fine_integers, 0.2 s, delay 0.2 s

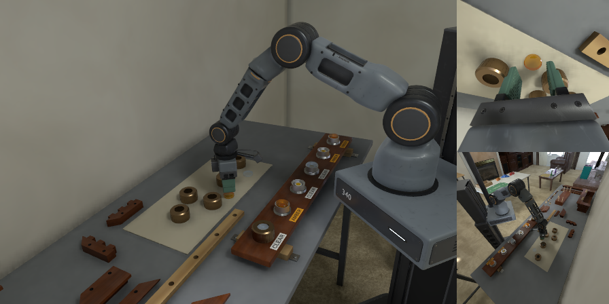R 381 -379 851, 0 0 -100, 26 97 0, 47. Base. Camera 705 584 1474, -29 -85 -45, -93 36 -6
38117,-37855,85075,4045,31133,54,4676,0,0,0

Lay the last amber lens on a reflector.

38132,-37878,82311,4046,31131,54,4676,-10,0,-2
